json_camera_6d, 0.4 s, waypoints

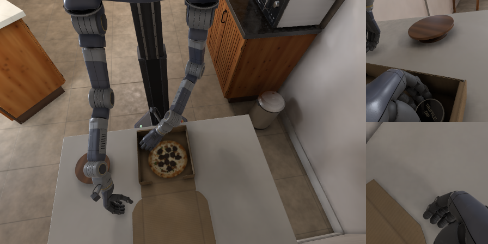R -257 381 889, 77 50 40, -62 73 29, 52, tips 15 14 124, 21 80 125, 4 80 125, -12 81 122, -28 83 109. L -200 103 1092, -32 28 90, 64 -64 43, 45, tips 15 -13 125, 21 -74 126, 4 -72 126, -12 -65 121, -27 -69 110. Base. Camera 1829, 3 -50 -87
{"right": {"position": [-0.257, 0.381, 0.889], "rotation": [0.148, 0.469, -0.871, -0.623, 0.728, 0.286], "gripper": 0.052, "thumb": [0.015, 0.014, 0.124], "index": [0.021, 0.080, 0.125], "middle": [0.004, 0.080, 0.125], "ring": [-0.012, 0.081, 0.122], "little": [-0.028, 0.083, 0.109]}, "left": {"position": [-0.200, 0.103, 1.092], "rotation": [-0.695, -0.719, -0.027, 0.642, -0.636, 0.428], "gripper": 0.045, "thumb": [0.015, -0.013, 0.125], "index": [0.021, -0.074, 0.126], "middle": [0.004, -0.072, 0.126], "ring": [-0.012, -0.065, 0.121], "little": [-0.027, -0.069, 0.110]}, "base": [0.000, 0.000, 0.000]}

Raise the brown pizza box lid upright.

{"right": {"position": [-0.258, 0.380, 0.890], "rotation": [0.150, 0.466, -0.872, -0.616, 0.734, 0.287], "gripper": 0.052, "thumb": [0.015, 0.014, 0.124], "index": [0.021, 0.080, 0.125], "middle": [0.004, 0.080, 0.125], "ring": [-0.012, 0.081, 0.122], "little": [-0.028, 0.082, 0.109]}, "left": {"position": [-0.200, 0.083, 1.050], "rotation": [-0.695, -0.718, -0.029, 0.641, -0.637, 0.429], "gripper": 0.057, "thumb": [0.016, -0.011, 0.125], "index": [0.021, -0.082, 0.126], "middle": [0.004, -0.081, 0.126], "ring": [-0.012, -0.081, 0.122], "little": [-0.028, -0.082, 0.110]}, "base": [0.000, 0.000, 0.000]}
